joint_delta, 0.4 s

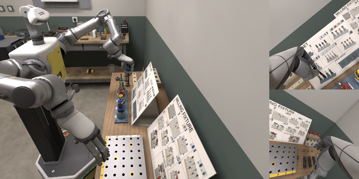R joints 45 133 -61 108 -82 44 -141, 412 -618 294, 0 0 -100, 81 -59 0, 104, tips 9 -10 133, 25 112 135, 7 113 135, -11 113 131. L joints 107 49 -93 112 -114 66 -92, 579 34 224, 7 -1 -100, -99 12 -7, 0, tips 17 -41 134, 18 -59 135, 7 -49 68, -11 -47 60. Torso joints 687. Base. Camera 524 -953 735, 8 83 -55, 100 -10 0

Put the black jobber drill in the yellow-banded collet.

L533383538489516555568501t501489496i502510496m500500500r500500500 B500500500
